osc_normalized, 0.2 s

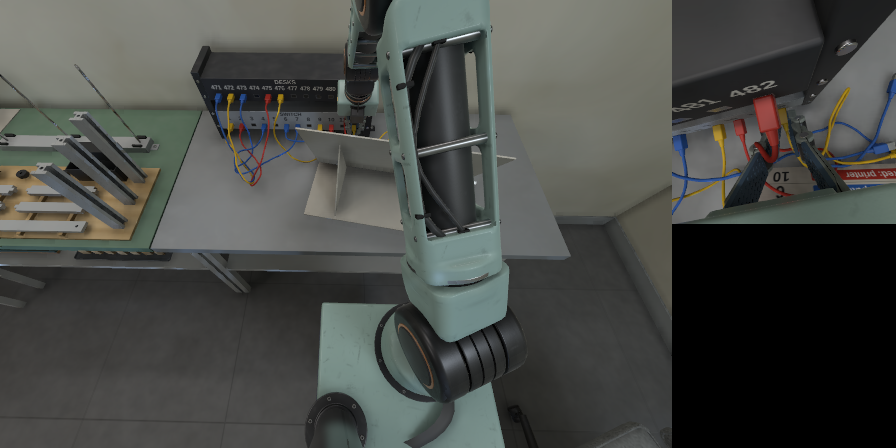R 629 100 840, 40 0 -92, 1 -100 0, 13. Base. Camera -15 137 1405, 49 1 -87, 3 -100 0

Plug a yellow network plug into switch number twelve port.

[0.001, 0.000, 0.006, 0.001, -0.008, 0.001, 0.60, 0.000, 0.000, 0.000]
